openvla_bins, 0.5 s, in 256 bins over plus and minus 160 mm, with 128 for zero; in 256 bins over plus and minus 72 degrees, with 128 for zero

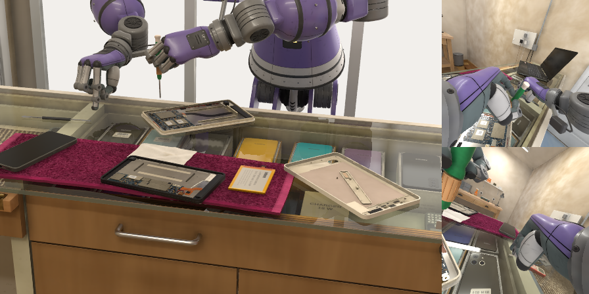R -262 -88 1478, -16 97 -19, -45 -24 -86, 0, tips 21 44 80, 18 46 124, 6 43 74, -10 40 66. L -134 -175 1480, -63 39 67, 68 -14 72, 2, tips 18 -34 106, 19 -58 107, 6 -44 65, -10 -42 58. Camera 538, 2 -92 -39

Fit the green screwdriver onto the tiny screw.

128 128 128 128 128 128 0 128 128 128 128 128 128 128 128 128 128 128 128 114 140 136 149 115 128 0 128 128 128 128 128 128 128 128 128 128 128 128
